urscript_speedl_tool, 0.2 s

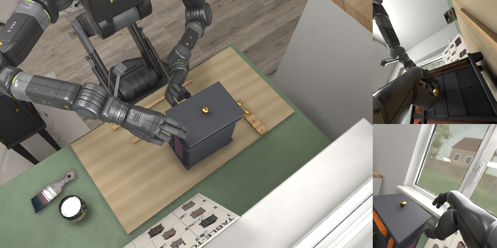R -26 799 362, 61 79 2, 71 -53 -47, 60, tips 15 9 125, 24 84 125, 7 84 126, -10 40 66, -22 39 59. L 17 950 504, 60 3 -80, 75 34 57, 13, tips 15 -31 125, 24 -58 126, 6 -59 125, -10 -41 66, -22 -39 59. Base. Camera 1887, 1 90 43, 100 -1 0

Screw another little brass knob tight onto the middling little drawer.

speedl(in_tool([0.000, 0.000, 0.000, 0.00, 0.00, 0.00]), a=5) # right
rq_move(95) # right
set_thumb([0.000, 0.000, 0.000]) # right
set_index([0.000, 0.000, 0.000]) # right
set_middle([0.000, 0.000, 0.000]) # right
set_ring([0.000, 0.000, 0.000]) # right
set_little([0.000, 0.000, 0.000]) # right
speedl(in_tool([0.000, 0.000, 0.000, 0.00, 0.00, 0.00]), a=5) # left
rq_move(255) # left
set_thumb([0.004, -0.035, -0.012]) # left
set_index([-0.001, 0.009, 0.000]) # left
set_middle([0.000, 0.011, -0.005]) # left
set_ring([0.000, 0.000, -0.013]) # left
set_little([0.003, -0.005, -0.010]) # left
set_base([0.000, 0.000, 0.00])
